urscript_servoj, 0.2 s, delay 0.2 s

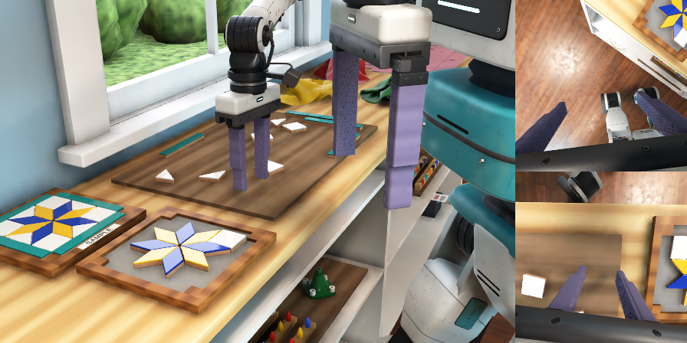R joints 88 63 -104 122 -99 76 -70, 372 -266 58, 0 1 -100, 76 65 1, 54. L joints 102 49 -80 125 108 -101 78, 340 180 252, 0 0 -100, 0 -100 0, 128. Torso joints 335. Base. Camera 571 701 485, -20 -90 -39, -97 22 -2
servoj([1.5338, 1.1019, -1.8207, 2.1224, -1.7365, 1.3333, -1.2303]) # right
rq_move(147) # right
servoj([1.7860, 0.8625, -1.4014, 2.1843, 1.8826, -1.7561, 1.3632]) # left
rq_move(0) # left
set_torso([0.335])
set_base([0.000, 0.000, 0.0000])

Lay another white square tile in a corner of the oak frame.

servoj([1.5637, 1.4029, -1.8718, 2.1986, -1.7570, 1.3287, -1.3803]) # right
servoj([1.7869, 0.8616, -1.4015, 2.1843, 1.8826, -1.7571, 1.3640]) # left
set_base([0.000, 0.000, 0.0001])
